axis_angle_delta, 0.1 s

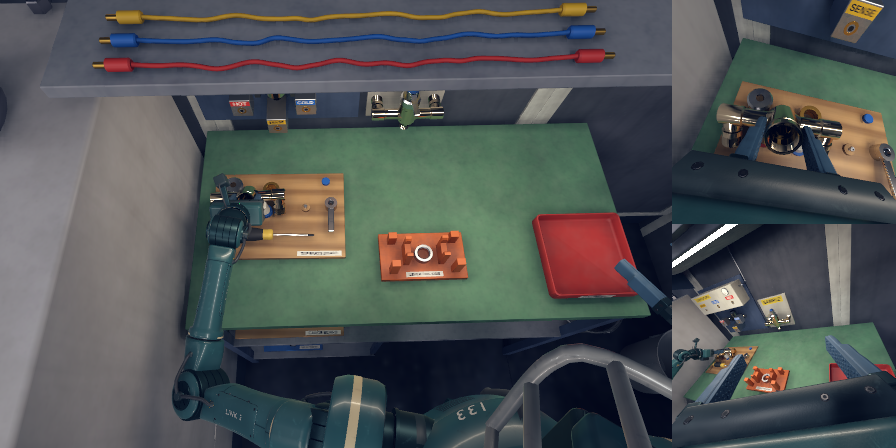R 392 -203 386, 79 54 -29, 53 -84 -12, 110. L 507 536 86, 70 14 -71, 20 -98 0, 48. Base. Camera 88 240 994, 40 7 -91, 19 -98 1

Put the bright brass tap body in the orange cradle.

right position: 0.1 0.1 0.0; rotation: -0.78 0.59 -0.21 0.1
left position: -0.1 0.2 -0.9; rotation: 0.13 0.99 -0.02 1.5; gripper: 3.8
base: 0.0 0.0 0.0
